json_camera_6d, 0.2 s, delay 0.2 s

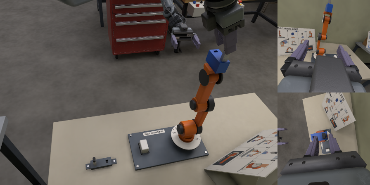R 237 -131 525, 40 56 72, 22 71 -67, 34. L 220 -217 883, 8 72 -69, -100 3 -9, 94. Base. Camera 1558, 5 -69 -72
{"right": {"position": [0.237, -0.131, 0.525], "rotation": [0.891, -0.425, -0.160, 0.218, 0.710, -0.670], "gripper": 0.034}, "left": {"position": [0.220, -0.217, 0.883], "rotation": [0.047, -0.696, -0.716, -0.995, 0.028, -0.093], "gripper": 0.094}, "base": [0.000, 0.000, 0.000]}

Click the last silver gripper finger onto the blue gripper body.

{"right": {"position": [0.161, -0.135, 0.495], "rotation": [0.911, -0.328, -0.250, 0.070, 0.720, -0.690], "gripper": 0.037}, "left": {"position": [0.220, -0.216, 0.883], "rotation": [0.047, -0.696, -0.716, -0.995, 0.028, -0.093], "gripper": 0.094}, "base": [0.000, 0.000, 0.000]}
